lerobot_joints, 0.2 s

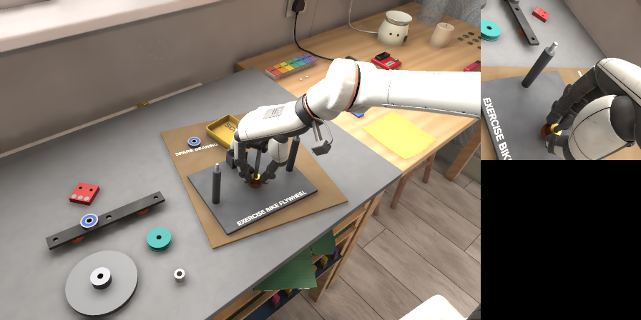R joints -7 -2 118 23 42 -67, 567 142 50, 0 1 -100, 76 65 1, 14, tips 21 46 177, 34 79 179, 9 83 178, -14 58 93, -30 55 84. Torso joints 291. Base. Camera 125 488 641, 59 -40 -70, -50 -86 7
{"j1.pos": -6.6, "j2.pos": -2.5, "j3.pos": 118.3, "j4.pos": 22.9, "j5.pos": 42.2, "j6.pos": -67.4, "grip.pos": 10, "thumb_x.pos": 21.3, "thumb_y.pos": 45.5, "thumb_z.pos": 176.5, "index_x.pos": 34.1, "index_y.pos": 79.0, "index_z.pos": 178.6, "middle_x.pos": 9.0, "middle_y.pos": 83.2, "middle_z.pos": 177.9, "ring_x.pos": -13.8, "ring_y.pos": 57.6, "ring_z.pos": 93.3, "little_x.pos": -30.3, "little_y.pos": 55.2, "little_z.pos": 84.4, "t1.pos": 290.9, "forward.pos": 0.0, "left.pos": 0.0, "turn_left.pos": 0.0}

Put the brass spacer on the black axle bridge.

{"j1.pos": -6.6, "j2.pos": -2.5, "j3.pos": 118.3, "j4.pos": 22.9, "j5.pos": 42.2, "j6.pos": -67.3, "grip.pos": 8, "thumb_x.pos": 21.3, "thumb_y.pos": 48.5, "thumb_z.pos": 175.5, "index_x.pos": 33.1, "index_y.pos": 78.0, "index_z.pos": 177.6, "middle_x.pos": 8.9, "middle_y.pos": 82.9, "middle_z.pos": 177.8, "ring_x.pos": -13.7, "ring_y.pos": 57.4, "ring_z.pos": 92.9, "little_x.pos": -29.7, "little_y.pos": 55.3, "little_z.pos": 83.8, "t1.pos": 290.9, "forward.pos": -0.1, "left.pos": 0.0, "turn_left.pos": 0.0}
